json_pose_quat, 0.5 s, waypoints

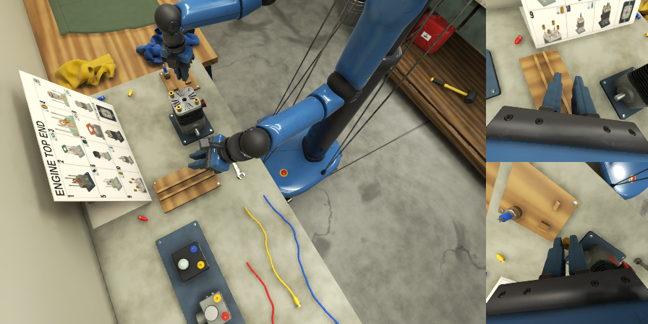R 553 10 110, 0 1 -100, -93 36 1, 12. L 512 354 127, 76 -10 -64, -14 -99 0, 20. Base. Camera 418 678 853, -6 -39 -92, -100 8 3
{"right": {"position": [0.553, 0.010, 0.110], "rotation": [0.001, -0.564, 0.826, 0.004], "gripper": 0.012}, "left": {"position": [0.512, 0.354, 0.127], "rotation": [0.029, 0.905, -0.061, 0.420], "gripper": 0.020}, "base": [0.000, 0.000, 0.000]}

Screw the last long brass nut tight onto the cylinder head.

{"right": {"position": [0.542, 0.044, 0.152], "rotation": [0.000, -0.884, 0.467, 0.003], "gripper": 0.007}, "left": {"rotation": [0.030, 0.904, -0.061, 0.421]}}
